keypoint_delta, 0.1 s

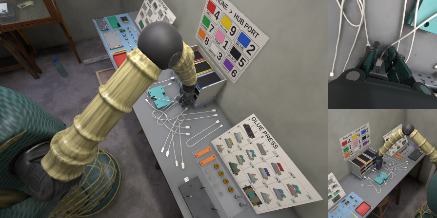R 224 909 555, 7 100 3, -45 1 89, 25. Base. Camera 943, 9 87 48, 100 -10 0

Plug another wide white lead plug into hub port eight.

R491488495503500495499500503 B500500500
